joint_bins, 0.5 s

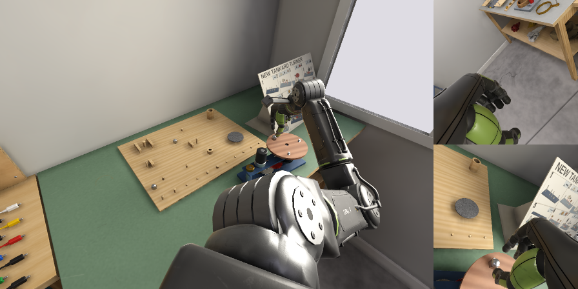R joints -44 36 91 99 50 -85 5, 60 -729 149, -1 -1 -100, 47 -88 0, 16, tips 15 26 124, 15 70 126, 6 44 74, -10 40 66, -21 39 59. L joints -47 58 92 132 68 -109 41, 221 532 284, 1 1 -100, -71 -71 -1, 41, tips 15 -19 124, 21 -75 125, 4 -75 125, -13 -75 121, -28 -76 109. Torso joints 466. Base. Head -70 40. Camera 47 -80 595, 26 -72 -64, -94 -34 0

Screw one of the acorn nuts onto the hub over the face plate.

127 127 128 117 145 137 95 44 128 128 128 128 128 128 128 128 128 128 128 128 128 128 128 128 128 128 128 128 128 128 107 128 128 128 128 128 128 128 128 128 128 128 128 128 128 128 128 128 128 128 128 128
